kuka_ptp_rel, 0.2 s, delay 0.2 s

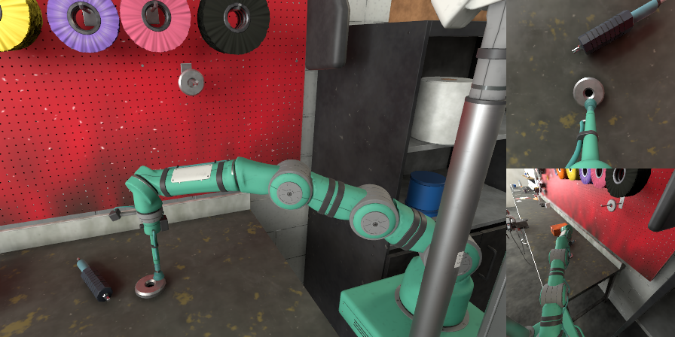R joints -61 66 -3 38 -28 95 116, 433 664 34, 0 1 -100, 99 11 0, 40. Torso joints 587. Camera -399 651 703, 88 -31 -38, -33 -94 0

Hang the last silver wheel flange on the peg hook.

PTP_REL {A1 -0.02, A2 0.18, A3 0.29, A4 0.06, A5 0.26, A6 -0.65, A7 0.29}
GRIP(0.0)
